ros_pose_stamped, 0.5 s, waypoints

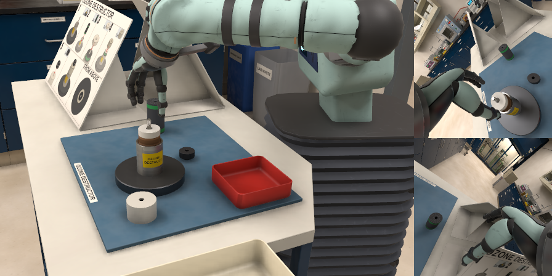R 469 31 1113, 0 0 -100, 100 0 0, 81, tips 13 -10 103, 18 89 104, 3 90 105. L 505 360 1028, 0 0 -100, -60 80 0, 64, tips 13 -1 105, 18 -77 106, 4 -78 106. Base. Camera 456 1151 1341, -7 -90 -43, -100 6 3
right_pose: {position: {x: 0.4687, y: 0.0307, z: 1.1134}, orientation: {x: -0.707, y: -0.707, z: 0.001, w: 0.001}}
right_gripper: {position: 0.0806}
right_thumb: {thumb_x: 0.0126, thumb_y: -0.0103, thumb_z: 0.1033}
right_index: {index_x: 0.0178, index_y: 0.0890, index_z: 0.1043}
right_middle: {middle_x: 0.0034, middle_y: 0.0896, middle_z: 0.1053}
left_pose: {position: {x: 0.5053, y: 0.3597, z: 1.0280}, orientation: {x: -0.319, y: 0.948, z: 0.000, w: 0.002}}
left_gripper: {position: 0.0641}
left_thumb: {thumb_x: 0.0129, thumb_y: -0.0010, thumb_z: 0.1047}
left_index: {index_x: 0.0175, index_y: -0.0771, index_z: 0.1055}
left_middle: {middle_x: 0.0036, middle_y: -0.0782, middle_z: 0.1058}
base: {forward: 0.0000, left: 0.0000, turn_left: 0.000}

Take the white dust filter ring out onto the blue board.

right_pose: {position: {x: 0.4686, y: 0.0309, z: 1.1135}, orientation: {x: -0.707, y: -0.707, z: 0.001, w: 0.000}}
left_pose: {position: {x: 0.5059, y: 0.3612, z: 1.0102}, orientation: {x: -0.319, y: 0.948, z: -0.001, w: 0.002}}
left_gripper: {position: 0.0560}
left_thumb: {thumb_x: 0.0129, thumb_y: -0.0050, thumb_z: 0.1047}
left_index: {index_x: 0.0175, index_y: -0.0731, index_z: 0.1055}
left_middle: {middle_x: 0.0036, middle_y: -0.0742, middle_z: 0.1058}
base: {forward: 0.0002, left: 0.0000, turn_left: 0.000}
